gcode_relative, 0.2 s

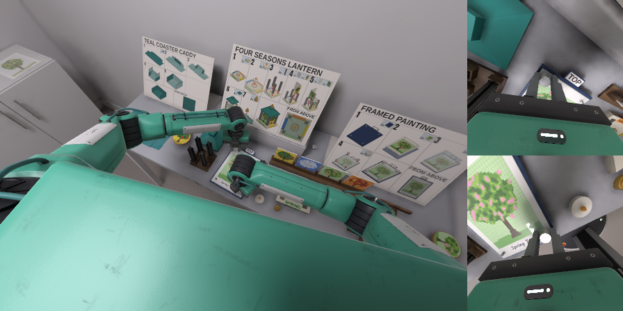R 375 58 37, 0 0 -100, -53 -84 0, 24. L 567 130 37, 0 -1 -100, 18 -98 1, 24. Base. Camera 120 18 772, 48 13 -87, 26 -97 0

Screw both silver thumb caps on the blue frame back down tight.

T1 G91 G1 X0.3 Y0.2 Z0.0 A0.0 B0.0 C0.0 S0.0
T2 G91 G1 X-1.0 Y-0.4 Z0.0 A0.3 B-0.4 C-3.0 S0.0
